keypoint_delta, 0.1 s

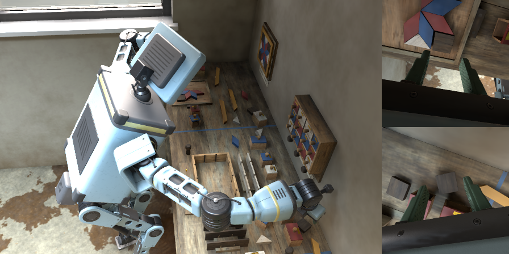R 458 1126 753, 28 93 22, 62 0 -78, 58. L -27 1098 1529, -1 100 -1, 12 -1 -99, 49. Base. Camera 1211, 1 68 74, 100 -2 0

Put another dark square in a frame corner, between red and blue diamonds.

R499514503499500500499500500 L500500500 B500500500
